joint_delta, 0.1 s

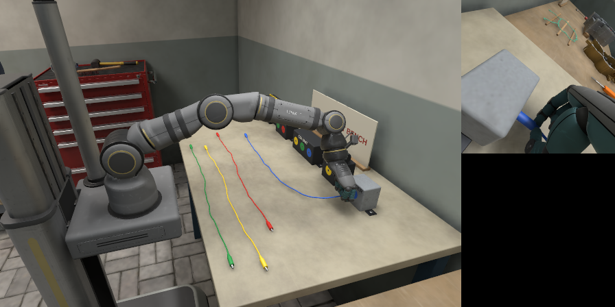R joints 1 63 -18 44 -13 69 93, 629 -155 32, 10 15 -98, -10 -98 -16, 0, tips 13 31 90, 16 44 92, 5 38 53. Torso joints 493. Base. Camera 170 -705 535, 21 85 -47, 97 -26 -3

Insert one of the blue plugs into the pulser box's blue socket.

R507532504437504528496500t505521486i505480483m500500500 B500500500
